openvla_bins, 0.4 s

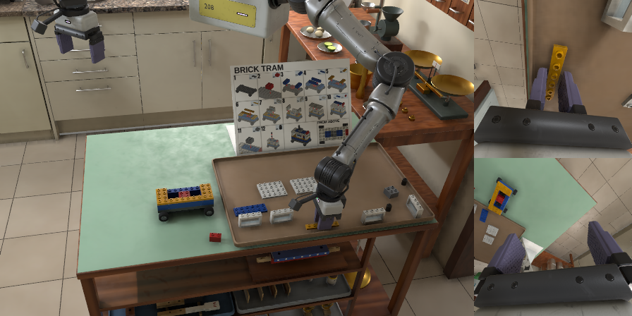R -393 -270 1181, -4 79 61, -88 -31 35, 94. L 242 178 1311, -4 79 61, -17 -61 78, 20. Base. Camera 958, 4 -79 -61

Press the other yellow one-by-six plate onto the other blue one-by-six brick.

128 128 128 128 128 128 255 128 129 129 128 128 128 1 128 128 128
